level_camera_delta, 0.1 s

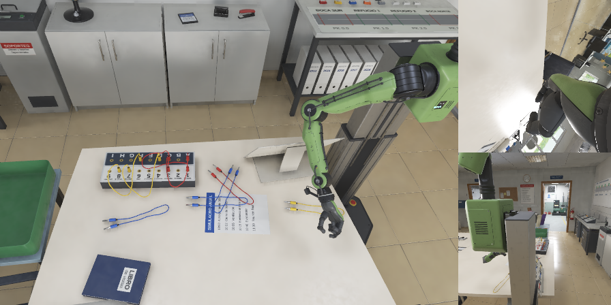R 485 1170 555, -35 25 -91, 87 45 -21, 12, tips 17 28 106, 17 67 108, 6 43 74, -10 40 66. Base. Camera 1358, 6 77 63, 100 -8 0

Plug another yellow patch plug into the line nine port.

R471545526519511530501t499500500i500500500m500501500r500500500 B500500500
